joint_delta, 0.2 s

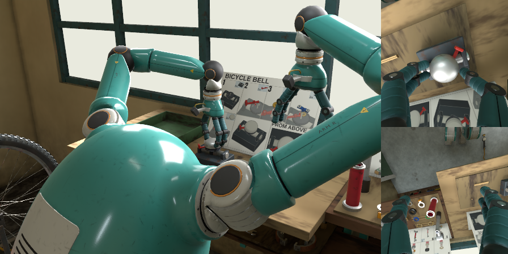R joints 159 76 -83 107 129 -106 -20, 405 -172 282, 0 0 -100, 0 100 0, 126, tips 0 -75 146, 12 74 147, -12 74 147. L joints 151 79 -108 111 -66 81 135, 485 214 105, 0 0 -100, 20 98 0, 56, tips 0 37 146, 12 -36 147, -12 -36 147. Torso joints 307. Base. Camera -365 -621 603, 63 70 -35, 74 -68 -3

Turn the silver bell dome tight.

R501499500499500499500500 L527495462500510483757501t500500500i500500500m500500500 T499 B500500500
